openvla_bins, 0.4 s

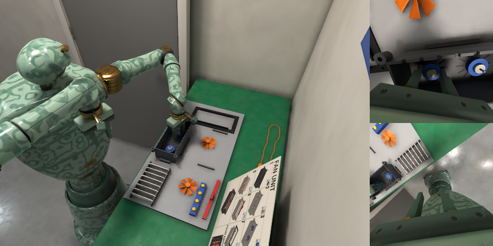R -285 55 830, 2 70 71, -68 53 -51, 40. L -30 50 1192, 0 70 71, -67 53 -52, 42. Camera 918, -1 -71 -71

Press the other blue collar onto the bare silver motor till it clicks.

128 128 128 128 128 128 92 128 129 130 129 128 128 125
